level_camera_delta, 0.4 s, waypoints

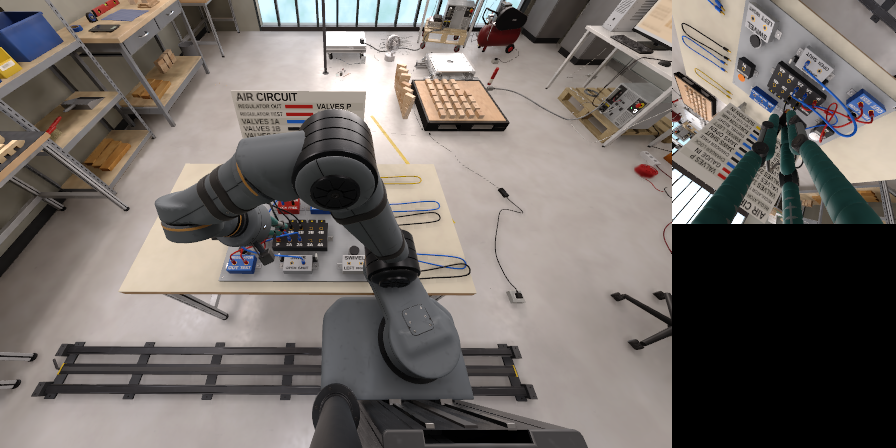R -161 532 330, 19 87 46, -20 49 -85, 15. Base. Head 0 57. Camera 841, 0 84 54, 100 0 0

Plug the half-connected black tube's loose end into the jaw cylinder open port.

R487601496505502506485 B500500500
